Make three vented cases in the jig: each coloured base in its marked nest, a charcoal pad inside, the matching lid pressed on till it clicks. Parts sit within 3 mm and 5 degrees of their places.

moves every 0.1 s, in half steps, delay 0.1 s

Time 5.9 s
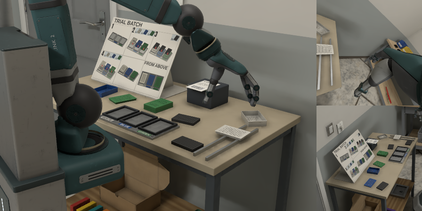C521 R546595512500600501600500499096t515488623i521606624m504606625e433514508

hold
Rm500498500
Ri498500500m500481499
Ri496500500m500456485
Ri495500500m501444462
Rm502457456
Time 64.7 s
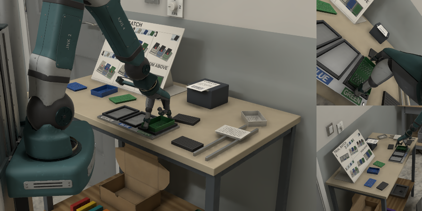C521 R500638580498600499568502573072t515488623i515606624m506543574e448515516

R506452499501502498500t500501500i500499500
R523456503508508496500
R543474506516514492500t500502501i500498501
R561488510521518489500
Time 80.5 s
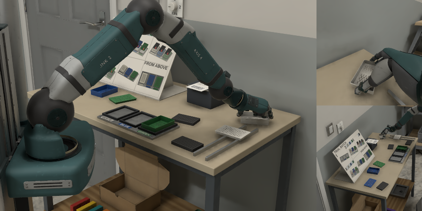C521 R584639596515573567598500479065t515492624i515601625m506543569e491544533

R500478500
R494462501
R469452504497494500500
R438454507493490502500
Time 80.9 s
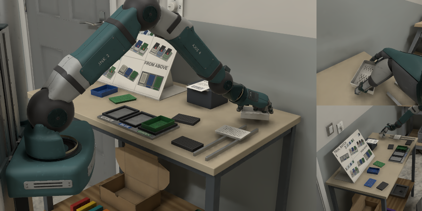C521 R583633597515573567598499479065t515492624i515601625m506543569e489542532

R414466511490486503500
R399482515489482501500
R392490517489480501500
R391492518490480503500
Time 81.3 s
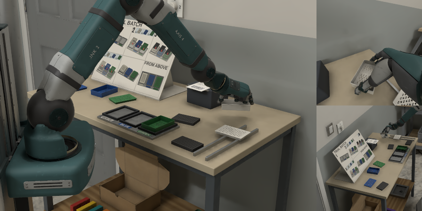C521 R564627598507578563600499490065t515492624i515601625m506543569e478532529

R391494518490480503500
R390494520489478501500
R387496520487476500500
R387498520487474500500
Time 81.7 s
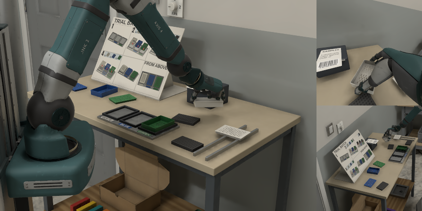C521 R540626601497582557600499506065t515492624i515601625m506543569e466524527

R389498522488474499500
R387500520490472500500
R387500520488472499500
R387500520490470497500
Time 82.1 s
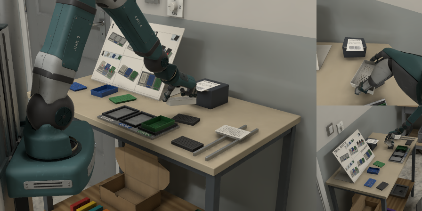C521 R514626605487587547596499528065t515492624i515601625m506543569e454518523

R387500520491468495500
R387498520492466494500
R387498520492464491500
R390500520495464491500
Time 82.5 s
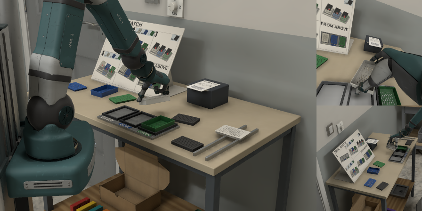C521 R491626607482591537586497551065t515492624i515601625m506543569e446516519

R393500520496464489500
R400500517497466490500
R418500514498472493500
R443500511499480494500
